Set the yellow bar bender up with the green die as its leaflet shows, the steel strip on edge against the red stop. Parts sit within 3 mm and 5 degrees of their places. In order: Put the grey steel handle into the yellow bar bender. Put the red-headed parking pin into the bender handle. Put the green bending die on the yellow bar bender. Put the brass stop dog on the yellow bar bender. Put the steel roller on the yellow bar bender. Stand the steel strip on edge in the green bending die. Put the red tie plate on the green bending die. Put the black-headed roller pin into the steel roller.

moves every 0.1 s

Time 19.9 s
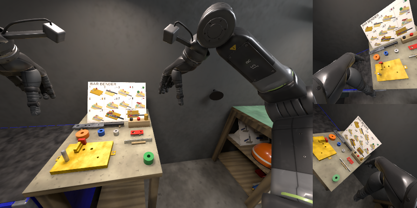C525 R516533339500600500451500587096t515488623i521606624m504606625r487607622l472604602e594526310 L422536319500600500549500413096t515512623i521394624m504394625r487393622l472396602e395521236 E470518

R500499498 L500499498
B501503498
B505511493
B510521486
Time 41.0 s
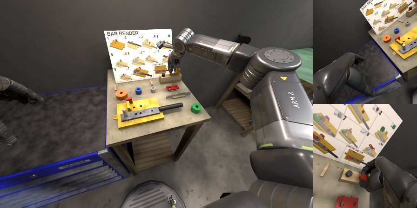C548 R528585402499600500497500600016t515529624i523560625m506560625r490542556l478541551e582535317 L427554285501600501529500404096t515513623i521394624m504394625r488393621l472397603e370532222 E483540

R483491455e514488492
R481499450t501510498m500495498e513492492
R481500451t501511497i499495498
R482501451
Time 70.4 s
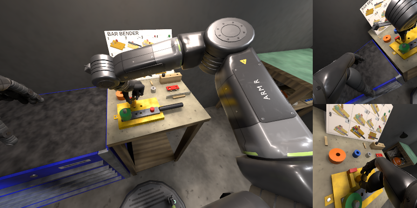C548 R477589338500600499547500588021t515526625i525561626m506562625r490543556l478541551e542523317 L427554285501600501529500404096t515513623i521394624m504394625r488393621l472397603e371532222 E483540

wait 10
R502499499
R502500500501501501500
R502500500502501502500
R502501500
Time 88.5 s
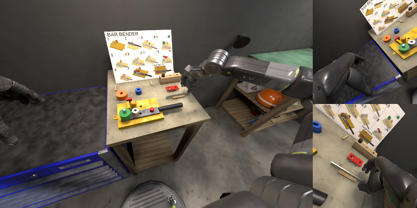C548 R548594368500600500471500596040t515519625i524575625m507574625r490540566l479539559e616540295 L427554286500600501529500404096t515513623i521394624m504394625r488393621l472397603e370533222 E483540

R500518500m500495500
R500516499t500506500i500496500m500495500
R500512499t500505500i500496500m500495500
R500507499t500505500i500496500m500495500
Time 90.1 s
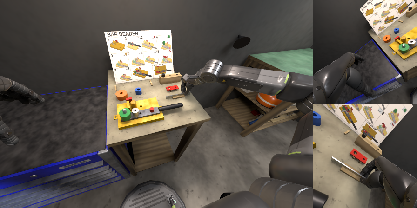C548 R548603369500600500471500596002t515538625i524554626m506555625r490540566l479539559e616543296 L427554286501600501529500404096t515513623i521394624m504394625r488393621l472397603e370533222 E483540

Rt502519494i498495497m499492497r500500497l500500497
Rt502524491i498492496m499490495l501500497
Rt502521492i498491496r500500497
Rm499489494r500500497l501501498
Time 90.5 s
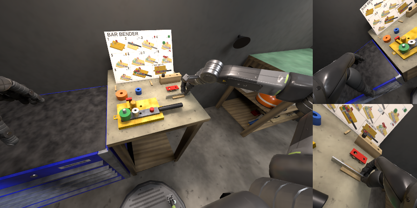C548 R548603369500600500471500596000t515541624i524555625m506555625r491540562l479539556e616543296 L427554286501600501529500404096t515513623i521394624m504394625r488393621l472397603e370533222 E483540

Rl500500498
Rr500500497l500500498
Rr500500497l500500498
hold
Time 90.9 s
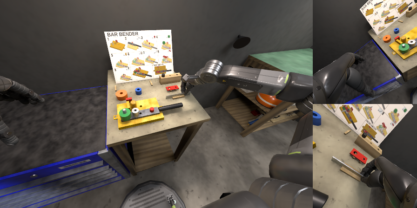C548 R548603369500600500471500596000t515541624i524555625m505555625r491540559l479540554e616543296 L427554286501600501529500404096t515513623i521394624m504394625r488393621l472397603e370533222 E483540

Ri498490496r499501498l500501498
hold
R500498499
R500490498r500501499l500501499
R500478498
R496468494501505500500
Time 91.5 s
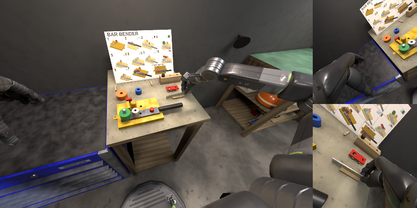C548 R548600368500600500471500596000t515541625i524555625m505555625r490541557l478541552e616542295 L427554286500600501529500404096t515513623i521394624m504394625r488393621l472397603e370533222 E483540

R490463486501512501500r500501499
R483467477501517501500e493483503
R478478470500518501500
R474488465500518501500
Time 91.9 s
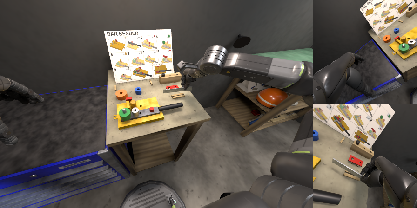C548 R542586360499600501492499600000t515541625i524555625m505554625r490542556l478542551e614536296 L427554286500600501529500404096t515513623i521394624m504394625r488393621l472397603e370533222 E483540

R473494464500518501500
R473497463500518501500
R473497463500518501500
R473497463500518501500
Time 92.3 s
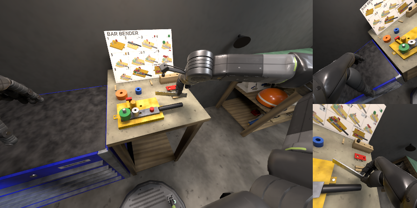C548 R531585345497600503518498598000t515541625i524555625m505554625r490542556l478542551e605530303 L427554286500600501529500404096t515513623i521394624m504394625r488393621l472397603e370532222 E483540

R473497463500518501500e460477519
R472497462500518501500
R473496463500518501500
R473497462500518501500e447478513
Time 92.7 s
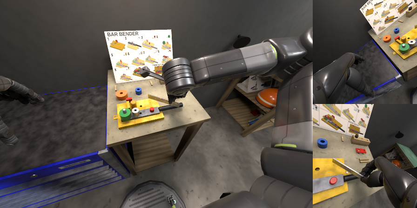C548 R520584330497600504543497590000t515541625i524555625m505554625r490542556l478542551e588522310 L427554286500600501529500404096t515513623i521394624m504394625r488393621l472397603e370533223 E483540

R473497463500518501500e446477509
R474497464500518501500e446482506
R474497463500518501500e445486503
R474497463500519501500e445489500
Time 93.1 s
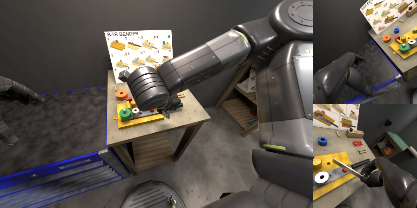C548 R509583315497600506565497576000t515541625i524555625m505554625r490542556l478542551e565514313 L427554286501600500529500404096t515513623i521394624m504394625r488393621l472397603e370533223 E483540

R474496464500518502500e449490496
R474497463499518502500
R473497462499518502500
R474498463500518501500
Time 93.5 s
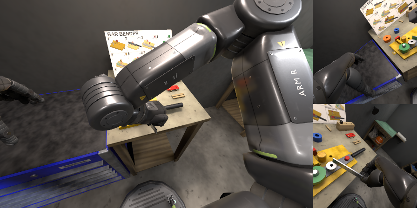C548 R498582300497600508582498557000t515541625i524555625m505554625r490542556l478542551e544510311 L427554286501600501529500404096t515513623i521394624m504394625r488393621l472397603e370533223 E483540

R474500464500518501500
R479507470500517502500
R485516478500515502500e471517500
R493521488500510501500e481529510
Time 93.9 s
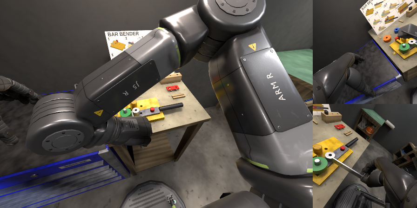C548 R489584289498600509593499538000t515541625i524555625m505554625r490542556l478542551e529512308 L427554286501600501529500404096t515513623i521394624m504394625r488393621l472397603e371532223 E483540

R497520495e489533514
R500512499e494521508
R501504499500500501500e498508503
hold
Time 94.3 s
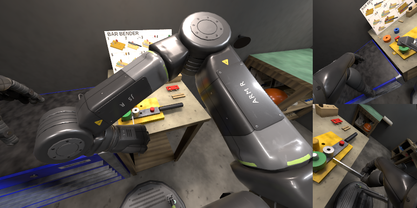C548 R487591287498600509595499532000t515541625i524555625m505554625r490542556l478542551e525521311 L427554286501600501529500404096t515513623i521394624m504394625r488393621l472397603e371532223 E483540

hold
hold
hold
hold
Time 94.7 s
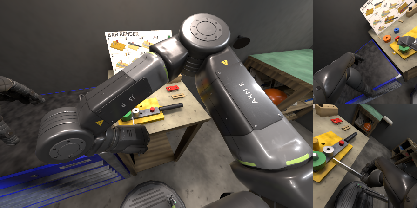C548 R487591287497600509595499532000t515541625i524555625m505554625r490542556l478542551e525522312 L427554286501600501529500404096t515513623i521394624m504394625r488393621l472397603e371533223 E483540

R502499500
R503499500
hold
hold
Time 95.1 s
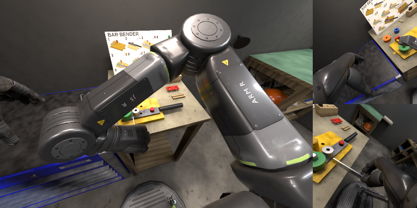C548 R488592287497600509595500532000t515541625i524555625m505554625r490542556l478542551e526522312 L427554286501600501529500404096t515513623i521394624m504394625r488393621l472397603e371533223 E483540

Rt502519492i498489495r500501500
hold
hold
hold
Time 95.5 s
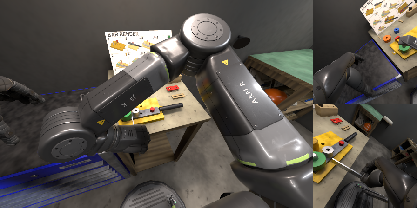C548 R488592287497600509595500532000t515540625i524554625m505554625r490543556l478542551e526522312 L427554286501600501529500404096t515513623i521394624m504394625r488393621l472397603e371533223 E483540

hold
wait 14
R499501503502501501500e497504500
R497504506504503501500e497509503
R497505509
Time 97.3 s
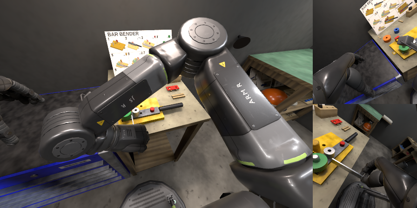C548 R487592289497599511595499530000t515540625i524554625m505554625r490543556l478542551e525523312 L427554286501600501529500404096t515513623i521394624m504394625r488393621l472397603e371533223 E483540

R498502512502501500500
R497500514
R496500516
R495500519e502496499
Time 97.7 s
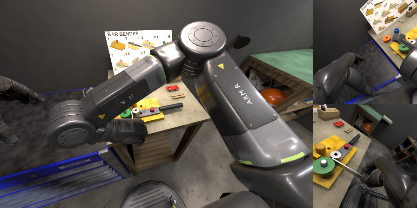C548 R485593295497599513596499529000t515540625i524554625m505554625r490543556l478542551e526525313 L427554286501600501529500404096t515513623i521394624m504394625r488393621l472397603e371532223 E483540

R495499521e504486496
R494498523e501486494
R494499524e501493497
R494500523e502498500
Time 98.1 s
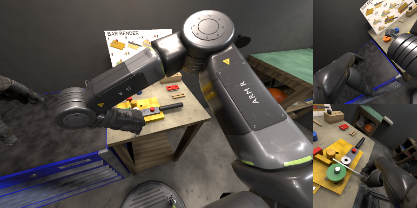C548 R482593305498599512596499529000t512540624i524554625m505554625r490543556l478542551e527521312 L427554286501600501529500404096t515513623i521394624m504394625r488393621l472397603e371532223 E483540

R494499523e499496498
R494500523t508521492m500489494e498497498
R495502521500500501500e499501500
R496502517t510521492i497490496m500490495
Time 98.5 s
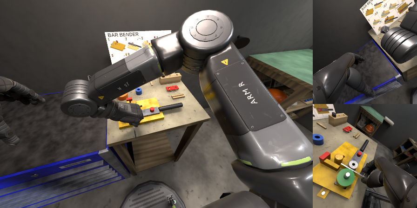C548 R480594312498599512596499529000t511540624i524553624m506553624r490543556l478542551e527521313 L427554286501600501529501404096t515513623i521394624m504394625r488393621l472397603e370533224 E483540

R497501513
R498500509500500500500
R499500507
hold
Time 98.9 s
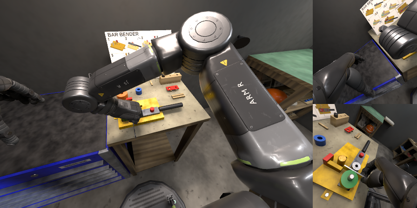C548 R479594315498599511596499529000t513540625i523553625m506553624r490543556l478542551e527521313 L427554286501600501529501404096t515513623i521394624m504394625r488393621l472397603e370533223 E483540

hold
hold
hold
hold
hold
Rt509522491i498491496
hold
hold
hold
hold
hold
hold
hold
Ri499492497
hold
hold
hold
hold
hold
hold
hold
hold
hold
hold
hold
hold
hold
hold
hold
hold
hold
hold
hold
hold
hold
hold
hold
hold
hold
hold
hold
hold
hold
hold
hold
hold
hold
Rt507522491i500493497m499490495
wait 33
Rt508523491
hold
hold
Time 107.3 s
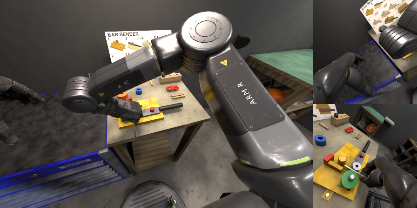C548 R479594315498599511596499530000t515540625i524554625m506553624r490543556l478542551e527521313 L427554286501600501529501404096t515513623i521394624m504394625r488393621l472397603e370533223 E483540

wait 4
R500499501
R501498500
R502493499
R502487496t506522491i497490496
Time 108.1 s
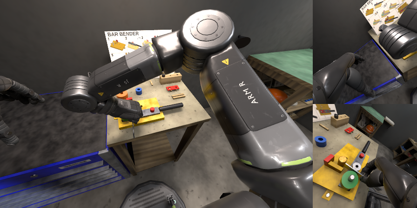C548 R480593314497599511596499529000t517540625i524555625m506553625r490543556l478542551e527520312 L427554286501600500529500404096t515513623i521394624m504394625r488393621l472397603e371532222 E483540

R502481495e502483492
R502477496e502477488
R503475498e504478489
R507477501t504521491i499491497e506480490
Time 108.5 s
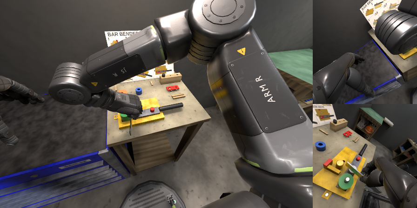C548 R480585313497599512596499529000t518540625i523555625m506552624r490543556l478542551e529513308 L427554286501600501529500404096t515513623i521394624m504394625r488393621l472397603e371532223 E483540

R518484506e515479492
R530490510e526484498
R540495514t502521491i498489495e537492505
R547499517e544496507
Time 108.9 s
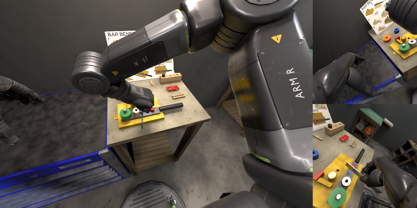C548 R493581318497599512596499529000t518541625i524556625m506552624r490543556l478542551e539506307 L427554286501600501529500404096t515513623i521394624m504394625r488393621l472397603e371532223 E483540

R551501519e545492501
R552502519t501521491i498490496m499492495e544488495
R552502519e546493496
R552502519e548501498
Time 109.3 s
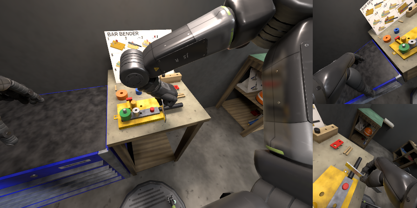C548 R514582327497599511596500529000t518541625i524556625m506552624r490543556l478542551e559503307 L427554286501600501529500404096t515513623i521394624m504394625r488393621l472397603e370533223 E483540

R552502520e549505497
R553503521t500521491e552512497
R552503520e551516496
R552505519e549517493
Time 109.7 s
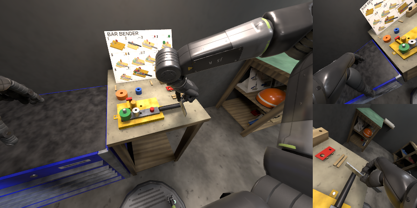C548 R535584335497599511596500529000t517541625i524556625m506552624r490543556l478542551e580508305 L427554286501600501529500404096t515513623i521394624m504394625r488393621l472397603e370533222 E483540

R548507518e542515490
R542512516e534515491
R531520512
R520525507t499521491e515522504
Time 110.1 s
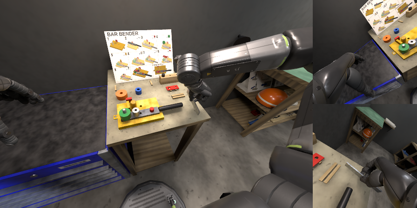C548 R551591341497599511596500529000t517541625i524556625m506553624r490543556l478542551e595514302 L427554286501600501529500404096t515513623i521394624m504394625r488393621l472397603e370533222 E483540

R509527503e508524509
R504525501
R501521500
R500515499
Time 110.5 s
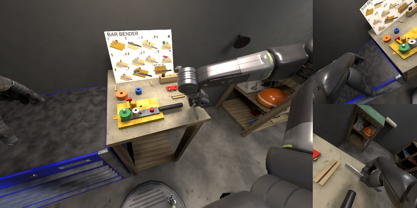C548 R553600342497599511596499529000t517541625i524556625m506553624r490543556l478542551e597522305 L427554286501600501529500404096t515513623i521394624m504394625r488393621l472397603e370533222 E483540

R500509499
R500506499e501508503
R500502499e502508502
Rt498521491m500491496e501504501
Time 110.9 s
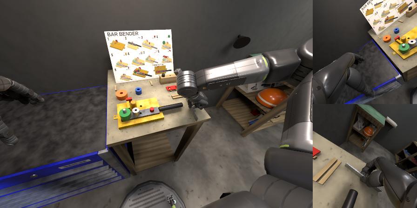C548 R553603342497599512596499529000t517541625i524556625m506553624r490543556l478542551e597525307 L427554286501600501529500404096t515513623i521394624m504394625r488393621l472397603e370533223 E483540

hold
R500500499
hold
hold
hold
hold
hold
hold
Rt497520491m499492496
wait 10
Rt496520491
hold
hold
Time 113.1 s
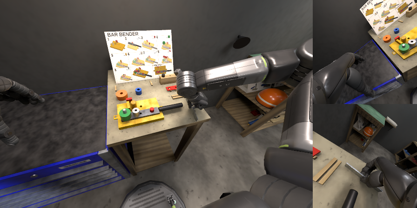C548 R553604342497599512596499529000t516540624i524555625m506553624r490543556l478542551e597525307 L427554286501600501529500404096t515513623i521394624m504394625r488393621l472397603e370533223 E483540

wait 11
Rt495520491
hold
hold
hold
hold
hold
hold
hold
hold
hold
Rt496515494i498492497m500495498
Rt498505498i499497499m500498499
Rt500499500i500501500m500501500
Rt500499500m500501500
Rt500499500i500502500m500502500
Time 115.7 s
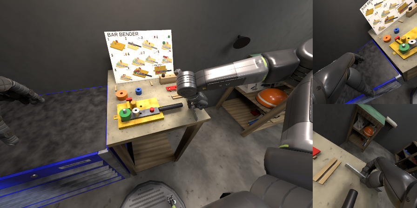C548 R553604342497599511596499529002t516538625i524557625m506554624r490543556l478542551e597525307 L427554286501600501529500404096t515513623i521394624m504394625r488393621l472397603e370533223 E483540

Rt500498500i500502500m500502500
Rt499493500i500506500m500506500r500499501l500499501
Rt499488499i500511500m500511500r500498504l500499504
Rt499490500i500508501m500510501l500499503
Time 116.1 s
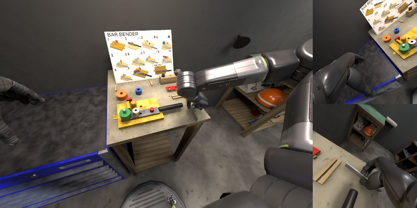C548 R553604342497599511596499529011t516534625i524561625m506559624r490542557l478541552e597525307 L427554286501600501529500404096t515513623i521394624m504394625r488393621l472397603e370533222 E483540

Ri500504500r500499507l501499506
hold
Rm500501500r500500504
Rr500500502
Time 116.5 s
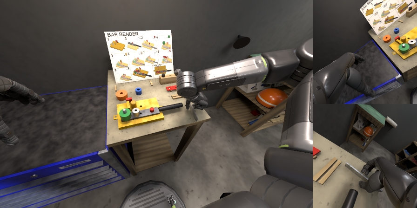C548 R553604342497599511596499529026t515526625i524567625m506567625r490541565l479540559e597525307 L427554286501600501529500404096t515513623i521394624m504394625r488393621l472397603e370533222 E483540

Rl500500501
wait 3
R501499496499501500500
R501499493498503500500
R502498489496505499500
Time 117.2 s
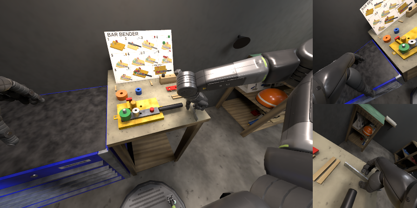C548 R553604341497599510596499528027t515526625i524567625m506567625r490541566l479540559e597525307 L427554286501600501529500404096t515513623i521394624m504394625r488393621l472397603e370533222 E483540

R502498485495506499500
R502498483494507499500
R503498483494507499500
R502498487495506499500
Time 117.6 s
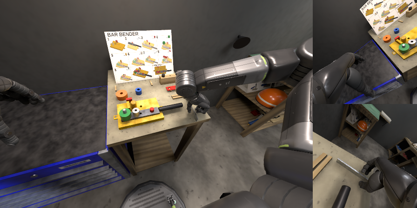C548 R553603335499600504598500519027t515526625i524567625m506567625r490541566l479540559e597525307 L427554286501600501529500404096t515513623i521394624m504394625r488393621l472397603e370533223 E483540

R502499491497504500500
R501499495
hold
hold
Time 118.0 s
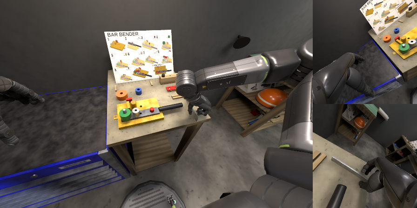C548 R554603332500600500599500515027t515526625i524567625m506567625r490541566l479540559e597525307 L427554286501600501529500404096t515513623i521394624m504394625r488393621l472397603e370533222 E483540

hold
hold
hold
R499499499
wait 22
R501499499t500503499i500499500m500499500
Rt500506499i500496500m500495500
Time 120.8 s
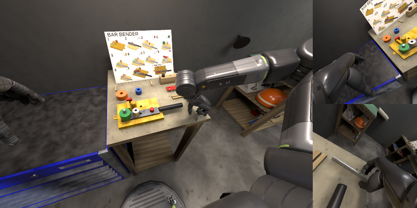C548 R554603332500600500599500515026t515526625i524567625m506567625r490541566l479540559e597525307 L427554286501600501529500404096t515513623i521394624m504394625r488393621l472397603e370533222 E483540

Rt500506500
R501498500i500496500m500495500
Rt500503500i500496500m500495500
Rt500504500i500496500m500495500
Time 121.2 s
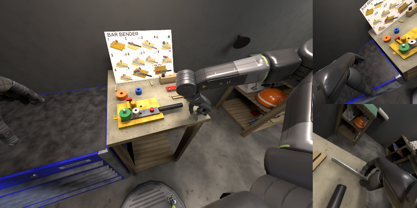C548 R554603332500600500599500515014t515532624i524562625m506561625r490541566l479540559e597525307 L427554286501600501529500404096t515513623i521394624m504394625r488393621l472397603e370533223 E483540

Rt500504500i500496500m500495500
Rt500504500i500496500m500495500
Rt500504500i500496500m500495500
Rt500505500i500495500m500495500
